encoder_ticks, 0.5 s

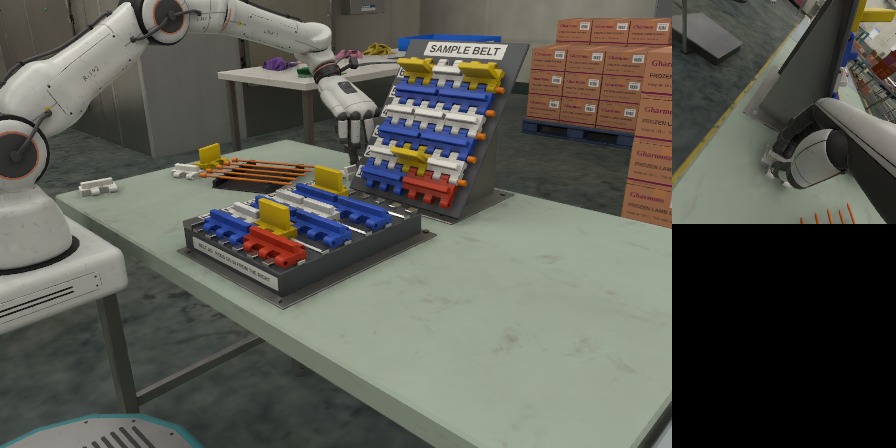R joints -4 53 54 -68 99 77, 778 -90 40, 0 -1 -100, -9 -100 1, 14, tips 21 50 177, 34 84 178, 9 85 178, -14 57 94, -30 56 84. Torso joints 406. Base. Camera -164 -1003 402, 64 68 -37, 72 -69 -3
2006,2646,2662,1279,3174,2921,14,21,50,177,34,84,178,9,85,178,-14,57,94,-30,56,84,406,0,0,2048

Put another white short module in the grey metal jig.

2007,2648,2666,1281,3166,2928,0,22,65,173,33,75,176,9,78,176,-14,58,91,-30,56,82,406,0,0,2048
